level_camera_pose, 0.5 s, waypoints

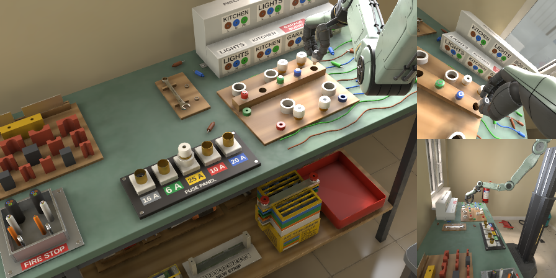R 273 876 1207, 0 100 0, -43 0 90, 14, tips 19 38 149, 30 70 150, 8 71 149, -13 52 67. Base. Camera 975, -4 71 70, 100 6 0
R568719552500600500457500590014t500500500i500500500m500500500r500500500 B500500500

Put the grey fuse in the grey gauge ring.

R557703543500600500457500590000t501510498i499496499m500496499r500499500
